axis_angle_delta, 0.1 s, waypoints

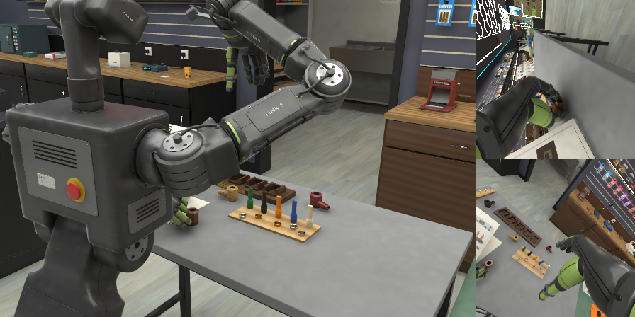R 408 -123 448, 0 0 -100, 100 0 0, 96, tips 15 -12 123, 21 106 124, 4 106 125, -13 107 122, -28 104 102. L 378 59 21, 66 -21 -72, 30 95 0, 15, tips 16 -32 124, 24 -61 125, 7 -62 125, -10 -40 63, -21 -39 57. Base. Camera -556 -676 642, 81 47 -34, 50 -86 1

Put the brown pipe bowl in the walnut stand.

right position: 0.0 0.0 0.0; rotation: 0.22 -0.97 0.05 0.1
left position: 0.1 0.1 4.7; rotation: 0.14 0.97 -0.19 0.3; gripper: 0.1; thumb: 0.1 -1.7 -0.6; index: -0.1 0.8 -0.3; middle: -0.1 1.1 -0.4; ring: 0.0 0.0 -0.4; little: 0.0 -0.1 -0.3
